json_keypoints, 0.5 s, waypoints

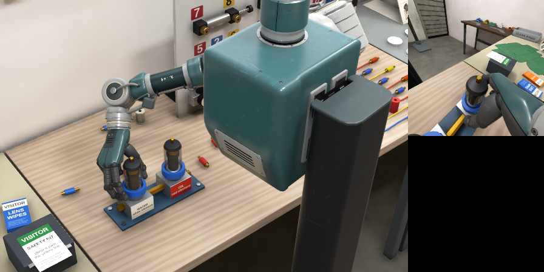R 425 41 81, -44 -11 -89, -23 97 0, 71, tips 15 4 124, 23 89 125, 6 90 125, -10 40 66, -22 40 59. Base. Camera -480 708 1136, 55 -55 -63, -71 -71 1
{"arm": {"points": [478.7, 53.6, 187.4, 436.1, -3.7, 80.8, 414.7, 84.7, 80.6], "thumb": [15.3, 3.9, 124.1], "index": [23.4, 89.5, 125.1], "middle": [6.4, 90.0, 125.4], "ring": [-10.0, 40.1, 65.7], "little": [-21.8, 39.6, 59.1]}, "base": [0.0, 0.0, 0.000]}

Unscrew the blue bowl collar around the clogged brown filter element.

{"arm": {"points": [477.6, 34.9, 187.5, 419.2, -5.7, 80.6, 426.9, 85.2, 80.8], "thumb": [15.4, 3.9, 124.1], "index": [23.5, 89.3, 125.1], "middle": [6.4, 90.7, 125.4], "ring": [-10.0, 40.2, 65.3], "little": [-21.7, 39.6, 59.1]}, "base": [-0.1, 0.0, 0.000]}
